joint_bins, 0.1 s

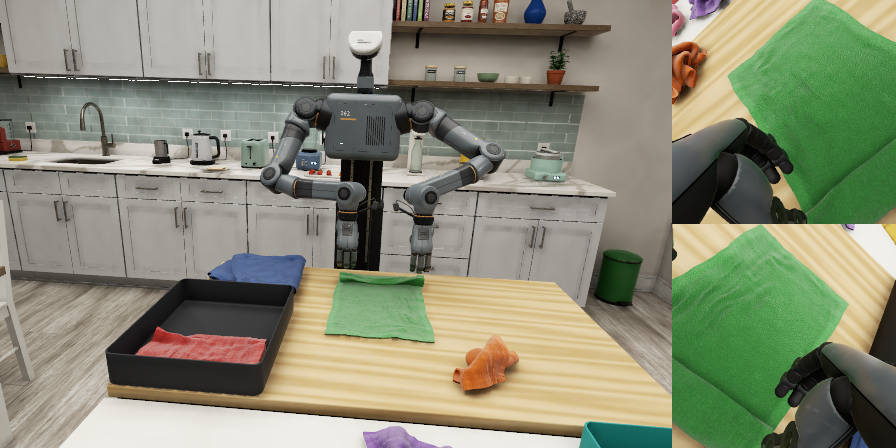R joints 26 25 -60 104 26 -90 66, 424 -12 889, -47 -1 -88, 88 1 -47, 39, tips 16 19 124, 26 74 125, 6 75 125, -15 75 121. L joints 27 62 -64 117 42 -70 64, 428 200 890, -46 1 -89, -89 -1 46, 38, tips 17 -19 124, 26 -74 125, 6 -74 125, -15 -74 121. Torso joints 799. Base. Camera 1736 33 1388, -96 -7 -28, -8 100 3

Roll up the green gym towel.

124 130 123 132 117 132 133 119 128 127 128 128 129 128 128 129 128 128 129 128 122 129 126 133 112 132 135 116 128 129 128 128 128 128 128 128 128 128 128 128 128 128 128 128
